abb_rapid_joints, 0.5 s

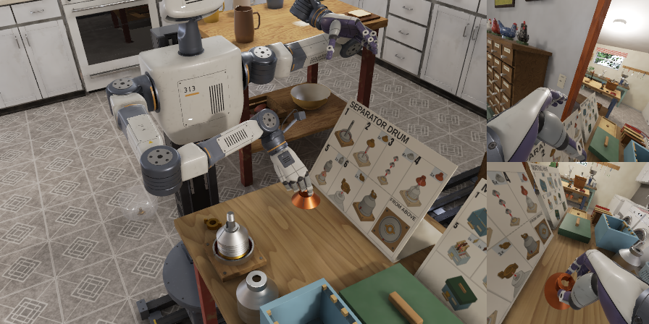R joints 82 4 -91 109 -140 88 -62, 459 157 113, 5 35 -93, 99 -11 2, 17, tips 15 25 124, 15 69 125, 6 45 63, -10 42 56, -22 42 51. L joints 72 91 -11 144 73 -92 116, 390 331 463, 78 -35 -53, -53 -81 -24, 96, tips 15 12 123, 21 -106 124, 4 -106 125, -13 -107 122, -28 -104 102. Torso joints 671. Camera 1282 -403 913, -74 33 -58, 44 90 -5
T_ROB_R: MoveAbsJ [82.3,3.9,-91.0,109.0,-140.2,88.3,-61.5], vmax, fine, tool0;
T_ROB_R: g_MoveTo 17.2;
T_ROB_R: Set_thumb [15.0,24.5,124.4];
T_ROB_R: Set_index [14.9,68.8,125.3];
T_ROB_R: Set_middle [6.2,44.7,62.6];
T_ROB_R: Set_ring [-9.6,41.8,56.0];
T_ROB_R: Set_little [-21.8,41.6,50.8];
T_ROB_L: MoveAbsJ [71.9,90.7,-10.9,143.6,73.1,-91.9,116.2], vmax, fine, tool0;
T_ROB_L: g_MoveTo 96.0;
T_ROB_L: Set_thumb [15.0,12.0,123.1];
T_ROB_L: Set_index [21.1,-105.7,124.2];
T_ROB_L: Set_middle [4.0,-106.2,125.3];
T_ROB_L: Set_ring [-12.6,-106.9,121.5];
T_ROB_L: Set_little [-28.1,-104.4,102.2];
Set_torso [670.5];

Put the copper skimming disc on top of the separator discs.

T_ROB_R: MoveAbsJ [91.1,15.0,-87.1,119.6,-129.7,101.1,-49.8], vmax, fine, tool0;
T_ROB_R: g_MoveTo 1.8;
T_ROB_R: Set_thumb [16.1,37.1,121.5];
T_ROB_R: Set_index [16.8,56.9,122.4];
T_ROB_R: Set_middle [6.2,44.8,62.6];
T_ROB_R: Set_ring [-10.7,43.7,56.1];
T_ROB_R: Set_little [-21.5,41.7,50.7];
T_ROB_L: MoveAbsJ [71.9,91.0,-10.9,143.7,73.2,-91.7,116.3], vmax, fine, tool0;
